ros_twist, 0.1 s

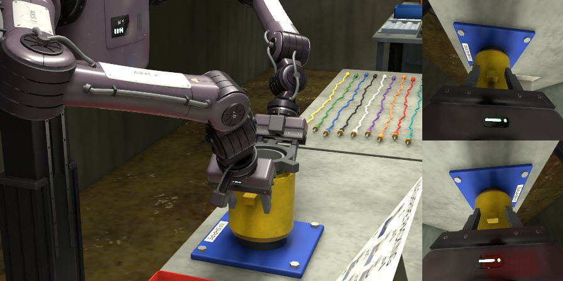R 422 -77 124, -2 57 -82, -100 -3 0, 56. L 418 92 127, 2 -57 -82, 100 3 0, 56. Camera 746 -1100 583, -35 89 -30, 93 36 0

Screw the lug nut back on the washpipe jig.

right_twist: {linear: {x: -0.004, y: -0.022, z: 0.110}, angular: {x: 0.00, y: 0.00, z: 0.00}}
right_gripper: {position: 0.085}
left_twist: {linear: {x: 0.000, y: 0.014, z: 0.100}, angular: {x: 0.00, y: 0.02, z: -0.09}}
left_gripper: {position: 0.085}
